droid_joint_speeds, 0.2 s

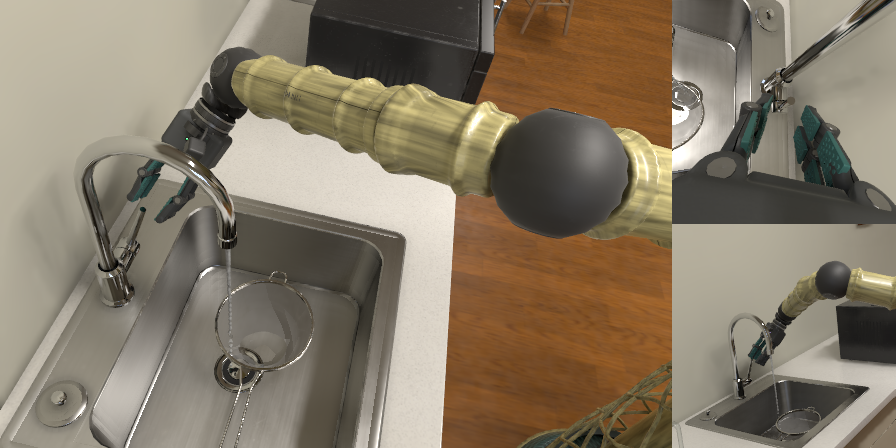R joints 111 15 -67 78 -74 72 -134, 768 -831 1058, 66 3 -75, 44 -83 34, 40. Torso joints 688. Camera 941 -231 1719, -45 -48 -75, -82 56 13

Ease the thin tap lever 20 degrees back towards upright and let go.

[0.23, -0.12, -0.10, 0.51, 0.18, 0.06, -0.50, 0.47, 0.000]
